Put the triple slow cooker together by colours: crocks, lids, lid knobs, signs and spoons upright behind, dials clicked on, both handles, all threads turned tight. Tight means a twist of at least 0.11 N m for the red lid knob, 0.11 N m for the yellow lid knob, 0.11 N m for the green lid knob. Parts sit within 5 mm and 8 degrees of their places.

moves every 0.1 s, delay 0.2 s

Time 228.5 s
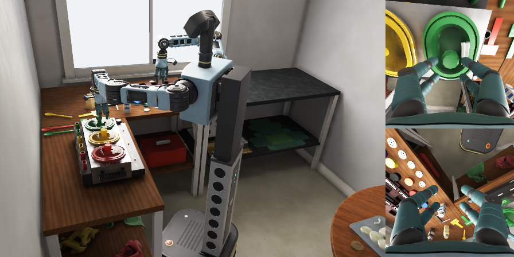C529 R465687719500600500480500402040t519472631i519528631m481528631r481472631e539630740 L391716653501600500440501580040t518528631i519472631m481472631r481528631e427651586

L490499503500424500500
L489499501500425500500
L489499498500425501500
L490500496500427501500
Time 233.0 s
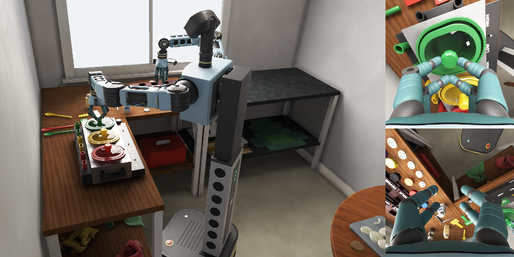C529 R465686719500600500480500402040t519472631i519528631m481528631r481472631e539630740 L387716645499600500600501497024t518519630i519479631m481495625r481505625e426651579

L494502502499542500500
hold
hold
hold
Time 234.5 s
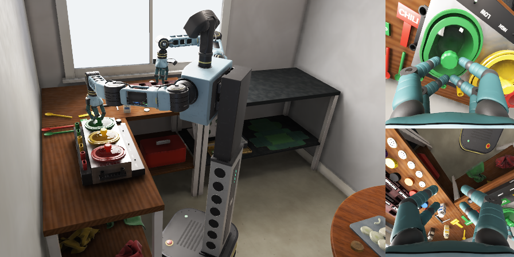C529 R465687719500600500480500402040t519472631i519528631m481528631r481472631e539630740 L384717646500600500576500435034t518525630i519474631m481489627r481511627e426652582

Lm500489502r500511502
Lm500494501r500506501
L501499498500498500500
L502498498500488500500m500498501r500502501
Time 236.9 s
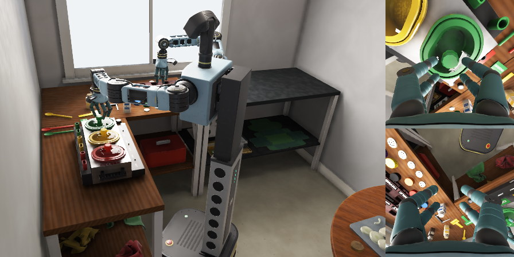C529 R465687719500600500480500402040t519472631i519528631m481528631r481472631e539630740 L389716654501600500408501540042t518529631i519471631m481472631r481528631e428651588

L489499497501427501500
L491499495501436500500
L494499495500449500500
L497500495500468500500
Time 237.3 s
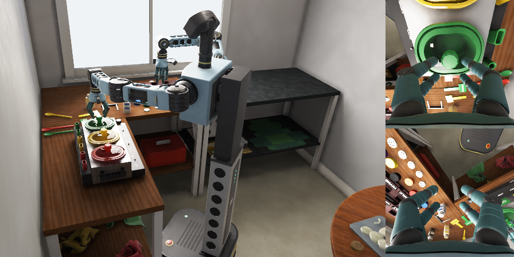C529 R465687719500600500480500402040t519472631i519528631m481528631r481472631e539630740 L385716654500600500409500459042t518529631i519471631m481472631r481528631e429652591

L499500497
hold
L501499498500498500500
L501499498
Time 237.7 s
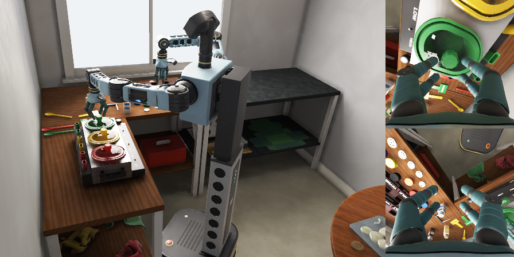C529 R465687719500600500480500402040t519472631i519528631m481528631r481472631e539630740 L384716653500600500429500429042t518529631i519471631m481472631r481528631e429652591

hold
hold
Lt500488500i500512500m500511500r500489500
Lt500490497i500515496m500515496r500485496
Lt500496500i500504500m500504500r500496500
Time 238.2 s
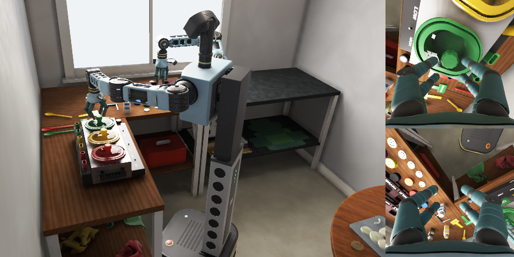C529 R465687719500600500480500402040t519472631i519528631m481528631r481472631e539630740 L384716653500600500430500429038t518527631i519472631m481473631r481527631e429652592

Li500499500m500505500r500495500
Lt500483495i500523491m500520492r500480492
Lt500468485i500543475m500540475r500460475
Lt500461476i500552458m500546460r500454460
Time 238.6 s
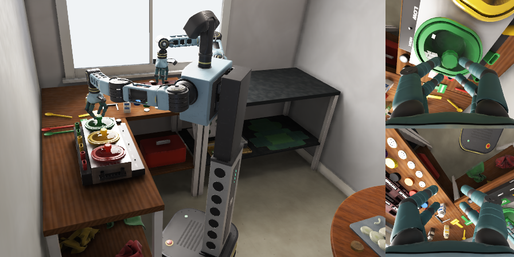C529 R465687719500600500480500402040t519472631i519528631m481528631r481472631e539630740 L384716653500600500430500429027t518522631i519478631m481484630r481516630e429652592

Lt500464477i500551459m500533470r500467470
L502499499500506500500t501465479i500551460m500533472r500467472
L504501500500518500500t501466480i500550462m500532473r500468473
L506501501500535500500
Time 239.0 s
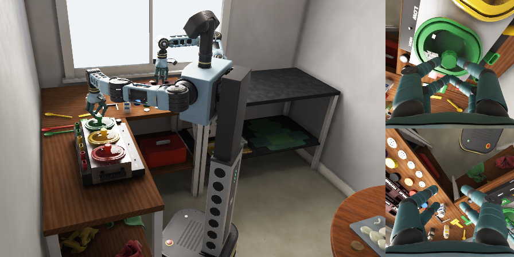C529 R465687719500600500480500402040t519472631i519528631m481528631r481472631e539630740 L384716653500600500430500429024t518519630i519479631m481495625r481505625e429652591

L509501502500553500500
L511501501500566501500
L513501499500573501500
L513501497500576500500
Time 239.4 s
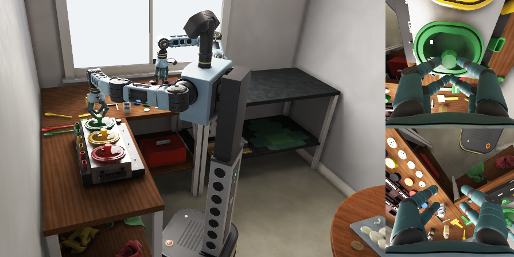C529 R465687719500600500480500402040t519472631i519528631m481528631r481472631e539630740 L385716654501600500407501462024t519519630i519479631m481495625r481505625e429652592

L513501494500577500500t499466481i500550463m500531474r500469474
L512501491500577500500
L510501489501577500500
L508501488501577500500
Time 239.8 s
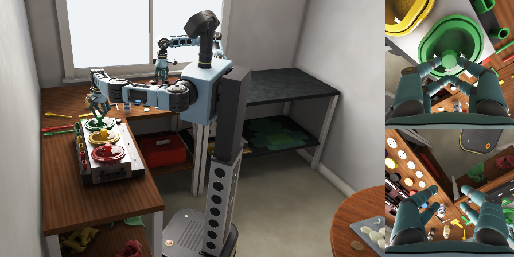C529 R465687719500600500480500402040t519472631i519528631m481528631r481472631e539630740 L389716654500600500410500544024t518519630i519479631m481495625r481505625e428652589

L506502487500577500500t501466481i500550462
L503503486500577500500
L501504485500577499500i500550463
L498504486500577499500
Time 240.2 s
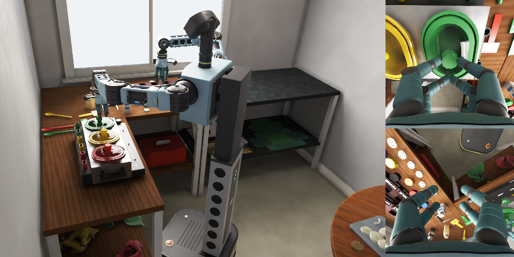C529 R465686719500600500480500402040t519472631i519528631m481528631r481472631e539630740 L392716651500600500474500597024t518519630i519479631m481495625r481505625e427652584

L495505486500577499500
L492505488500577499500
L490505490500577499500
L489505492500577499500
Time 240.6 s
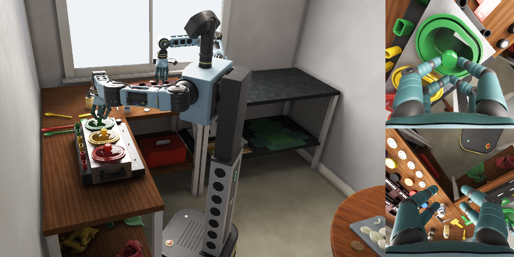C529 R466686719500600500480500402040t519472631i519528631m481528631r481472631e539630740 L391716647500600499556501583024t519519630i519479631m481495625r481505625e426651580

L487505495500577499500
L488505497500571499500
L490505499499559500500
L493505500499542500500
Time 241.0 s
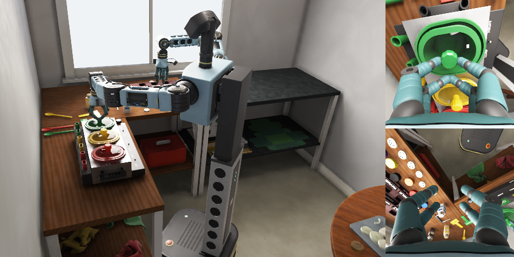C529 R466686719500600500480500402040t519472631i519528631m481528631r481472631e539630740 L388716645500600500599500512024t519519630i519479630m481495625r481505625e425652579

L496505500499524500500
hold
hold
hold
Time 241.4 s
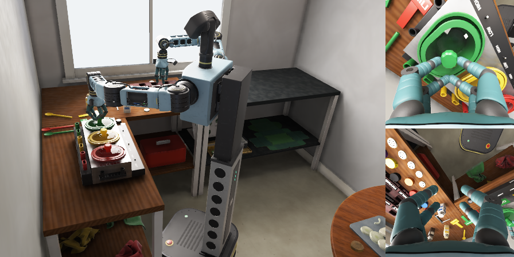C529 R465686719500600500480500402040t519472631i519528631m481528631r481472631e539630740 L386716646499600500594501466024t519519630i519479631m481495625r481505625e426652580

Li501550462
Lt499474488i501542475m500525482r500475482
Lt500491497i500516495m500509495r500491495
L500503498t500501500i500499500m500499500r500501500
Lt500503500i500497500m500497500r500503500
L501502498t500504500i500495500m500496500r500504500
L501500498t499508500i500492500m500486503r500514503
L501497498t499509501i500494500m500483504r500517504
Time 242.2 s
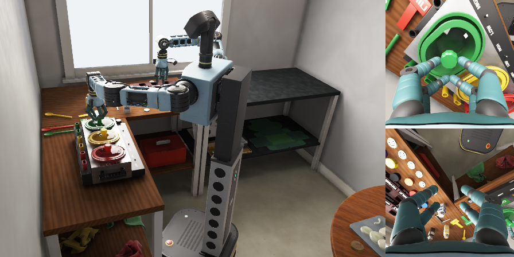C529 R465687719500600500480500402040t519472631i519528631m481528631r481472631e539630740 L386717646500600500594500465028t520521630i519477631m481493626r481507626e426652580

L501496498t499504501i500498500m500484504r500516504
Lt500500501m500489503r500511503
L501498499
Lr500504501
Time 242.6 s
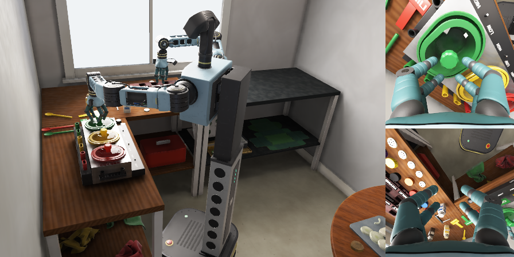C529 R465686719500600500480500402040t519472631i519528631m481528631r481472631e539630740 L386717645500600500594500465043t519530631i519471631m481479629r481521629e426652580

hold
Lm500499500
Lm500499500
hold
Rt500498501i500502501m500502501r500498501
Rt500489502i500511502m500511502r500489502
Rt500476503i500524503m500525503r500475503
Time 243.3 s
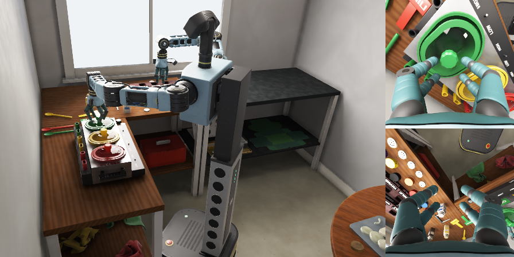C529 R465686719500600500480500402040t519472631i519528631m481528631r481472631e539630740 L386716646500600499594500465040t519528631i519471631m481473631r481528631e426652580

Rt500468500i500533500m500533500r500467500
Rt500472497i500529498m500529498r500470498
Rm500519497r500481497
hold
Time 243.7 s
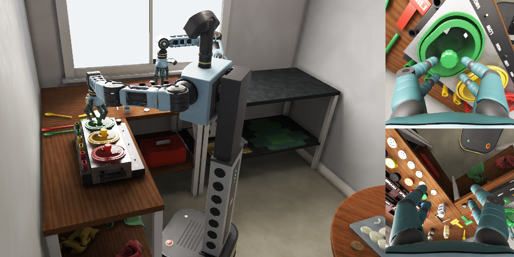C529 R465686719500600500480500402091t519445634i519553634m481552634r481448634e539630740 L386716646500600499594500465040t519528631i519471631m481472631r481528631e426652580

hold
hold
R500506499t500512501i500489500m500489500r500511500 L501492498
R499514499500501500500t500513501 L501484498
R497526500t500512500m500489500r500511500 L501473497
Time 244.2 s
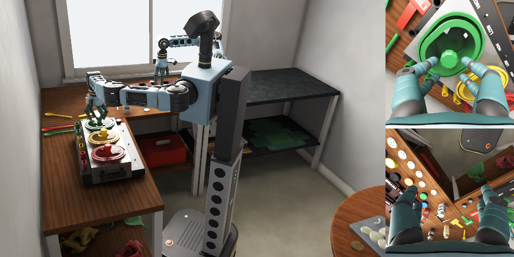C529 R465686719500600500480500402112t519434631i519565632m481566631r481434631e539630740 L386716646500600499594500465040t519528631i519471631m481472631r481528631e426652580

R496536501500502500500t500509499i500491499m500490499r500510499 L502465494
R494548502500503500500t500510499i500490499m500490499r500510499e488508502 L507462482
R493556502500505500500t500511495i500490499m500489498r500510498e482508501 L512463468
R493560502500505501500t500512488i500489492m500489490r500511490e480514501 L517469452
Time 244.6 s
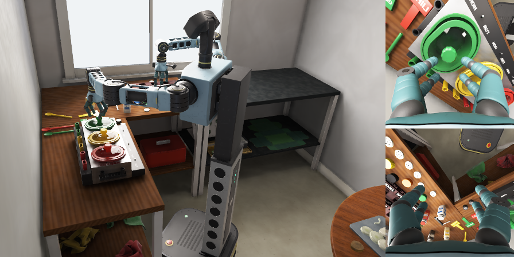C529 R464695719501600500478500402086t519450631i519552632m481552631r481448631e537633741 L386708645499600500594500465040t519528631i519471631m481472631r481528631e425647577

R493559501500505501500t500516482i500487486m500485485r500514485e482519502 L521476441e497487437
R494553501500504501500t500514485i500484483m500485483r500516483 L523480436
R495545501500503501500t500511489i500487485m500487486r500513486 L524481434
R496534501500502501500t500504496i500490489m500491490r500509490 L525482434
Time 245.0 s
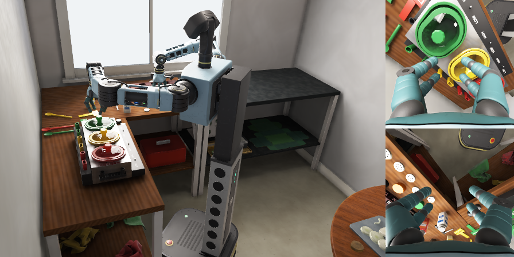C529 R461714720501600499473500404055t518467618i519538623m481537622r481463622e531637741 L391698631499600500594501465040t519528631i519472631m481472631r481528631e424642558

R497524501t500502497i500496495m500497496r500503496 L525482435
R499513500i500498497m500498497r500502497 L523483438
R500506500t500501499i500498499m500498499r500502499 L522484442
Rt500505497i500492496m500492496r500508496 L519486449
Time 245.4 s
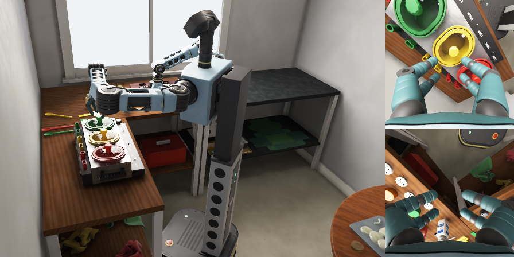C529 R460725721501600499471499404036t519474610i519527611m481526611r481474611e527641741 L400692610499600500594501465040t519528631i519472631m481472631r481528631e430641537

Rt500502499i500497499m500497499r500503499 L517488456
Rt500499500i500501500m500501500r500499500 L513491466
Ri500503501 L510493476
Rt500498501 L506496486
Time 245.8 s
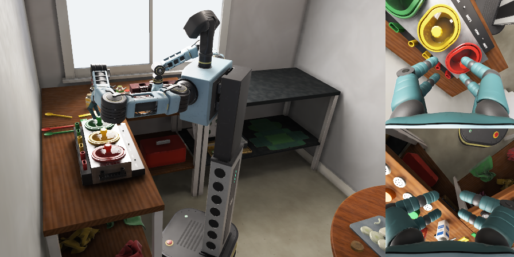C529 R460726721500600499471499404028t519477608i519522609m481522608r481478608e527641741 L406688595499600500594501465040t519528631i519472631m481472631r481528631e438641524

hold
hold
hold
hold
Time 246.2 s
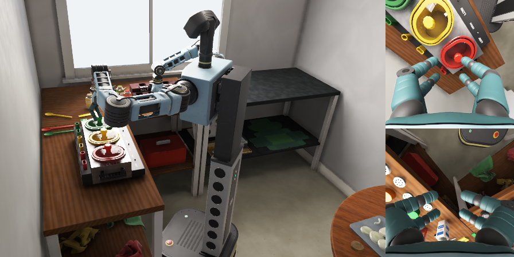C529 R460726721500600499471499404033t519475609i519525610m481525609r481475609e527641741 L408687590500600500594500465040t519528631i519472631m481472631r481528631e440641521

hold
hold
hold
L502500500
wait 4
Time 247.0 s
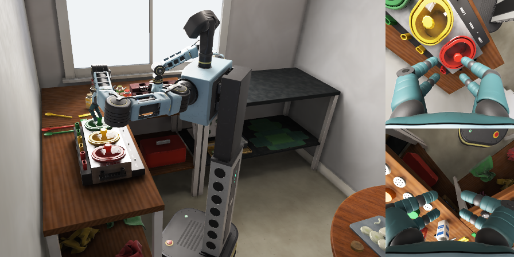C529 R460726721500600499471499404034t519475609i519525610m481525609r481475609e527641741 L409687590500600500594500465040t519528631i519472631m481472631r481528631e440641521

B502496506
B507489516
B513482529
B518475540
B522468550
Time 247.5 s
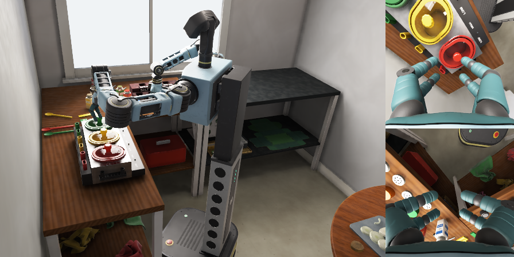C529 R456726721500600500474500404034t519475609i519525610m481525609r481475609e521641745 L409687589500600500595500468040t519528631i519472631m481472631r481528631e443641522

B526462559
B530458567
L501499500 B533455573
B535452577
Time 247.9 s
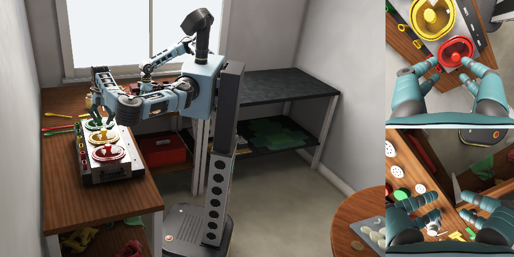C529 R436726725500600499489499401034t519475609i519525610m481525609r481475609e494641759 L410687588500600500599500483040t519528631i519472631m481472631r481528631e455641526

B536451579
B537451580
B536452579
B534453575
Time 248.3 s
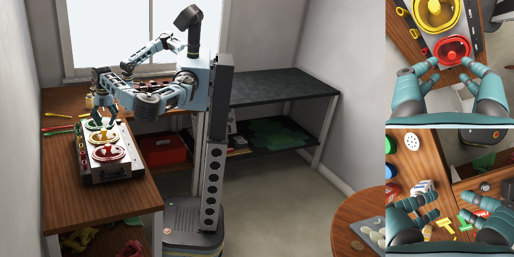C529 R406726725500600499512499401034t519475609i519525610m481525609r481475609e455641771 L412687585500600500600500506040t519528631i519472631m481472631r481528631e470641536

B532456570
B529460564
B525465556
B520471545
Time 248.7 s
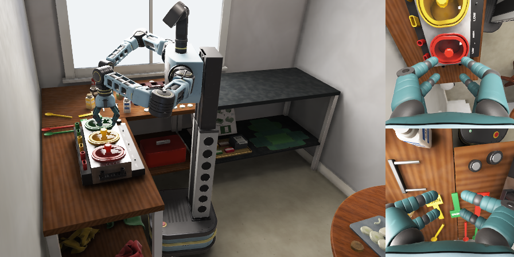C529 R382727719501600499531499405034t519475609i519525610m481525609r481475609e426641774 L414687583500600499597500525040t519528631i519472631m481472631r481528631e480641544

B515478535
B510485524
B505493512
hold
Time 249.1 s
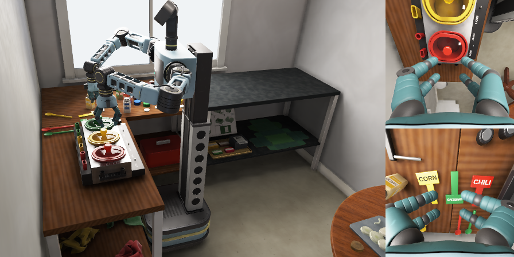C529 R364727712501600499544499410034t519475609i519525610m481525609r481475609e401641773 L416687582500600499592500538040t519528631i519472631m481472631r481528631e487641553

hold
hold
hold
hold
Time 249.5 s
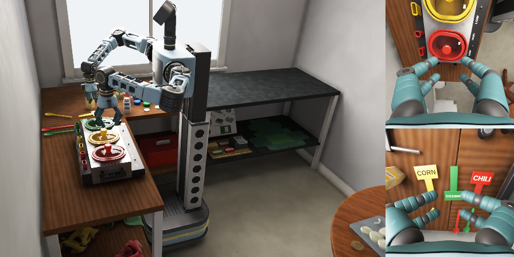C529 R362726711501600500546499411034t519475609i519525610m481525609r481475609e397641772 L417687581500600500591500540040t519528631i519472631m481472631r481528631e488641554

R500507499 Lt500495500i500508500m500504500r500492500
R500513497 Li500510500r500490500
R500523494 Lt500495500m500504500r500496500
R499528492500499501500 Lt500495500i500504500m500504500r500496500
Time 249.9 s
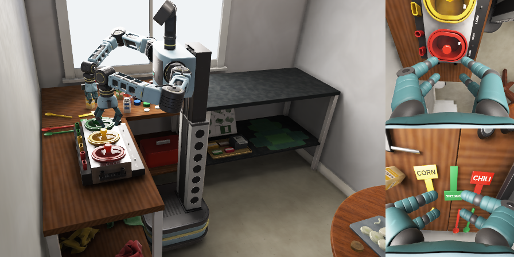C529 R362727710501600500545499411034t519475609i519525610m481525609r481475609e396641771 L416687581500600500591500540035t519526631i519474631m481474631r481525631e487641554

R499527493 Lt500495500i500503500m500504500r500497500
R499521495 Lm500504500r500497500
R500513497 Lm500504500
Lt500495498i500508498m500507498r500492498
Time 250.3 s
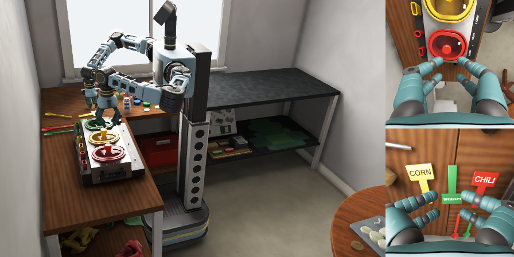C529 R362736708500600500546500411034t519475609i519525610m481525609r481475609e394644767 L416687581500600500591500540022t519520631i519481631m481478631r481519631e487641554

Lt500499500i500500501m500502500r500499500
Lr500501500
Lt500502501i500497501r500503501
Li500498500
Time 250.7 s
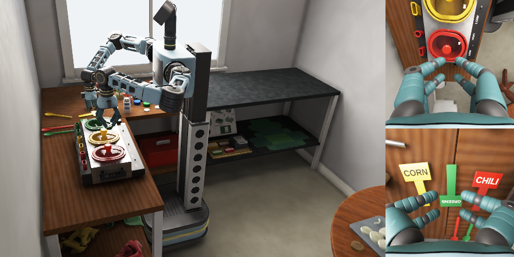C529 R362738708500600500546500411034t519475609i519525610m481525609r481475609e393645766 L417687581500600500591500540015t519516630i519485630m481483630r481515630e487641554

R501503500
R501509500
R501519499
R502528499
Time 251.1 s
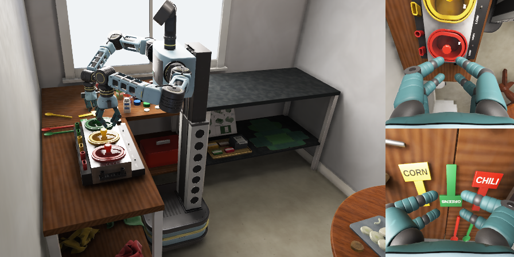C529 R362739707500600500546500411034t519475609i519525610m481525609r481475609e393646766 L417687581500600500591500540019t519518631i519482631m481482631r481518631e487641554

R502534498e494521488
R502536498501501500500
R502533499
R502526499
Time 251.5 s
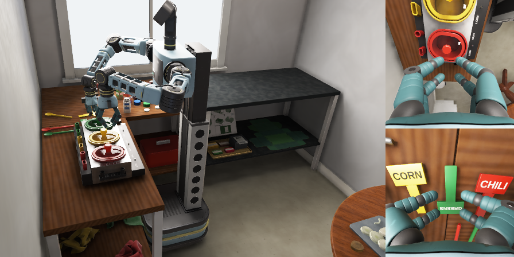C529 R362749707500600500546500411034t519475609i519525610m481525609r481475609e391651763 L417687581500600500591500540019t519518631i519482631m481482631r481518631e487641554

R501520500
R501515500
R501511500
hold
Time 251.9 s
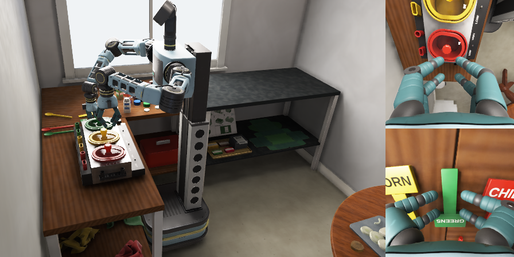C529 R362757707500600501545500411034t519475609i519525610m481525609r481475609e391655760 L417687581500600500591500540019t519518631i519482631m481482631r481518631e487642554

hold
hold
hold
R501499501t500505500i500495500m500495500r500505500
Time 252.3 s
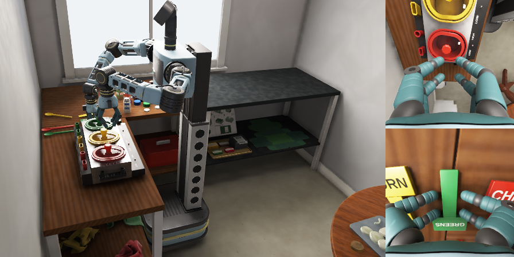C529 R362758706500600501545501411033t519475609i519524609m481525609r481475609e390656759 L417687581500600500591500540019t519518631i519482631m481482631r481518631e487641554

R501496501
Rt500505500m500495500r500505500
Rt500505500i500495500m500495500r500505500
Rt500505500i500495500m500495500r500505500
R501498500t500505500i500495500m500495500r500505500
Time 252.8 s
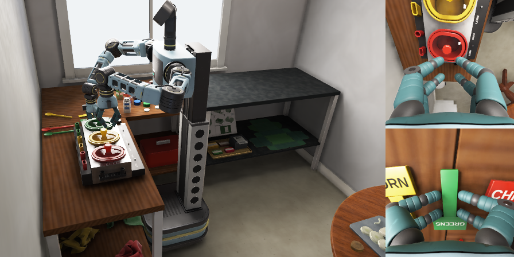C529 R362757707500600501545500411022t519481609i519519609m481519609r481480609e391655760 L416687581500600500591500540019t519518631i519482631m481482631r481518631e487642554

Rt500505500i500495500m500495500r500505500
Rt500500499i500501500m500495500r500505500
Rt500501499i500499499m500499499r500501499
Rt500502498i500497498m500498498r500503498
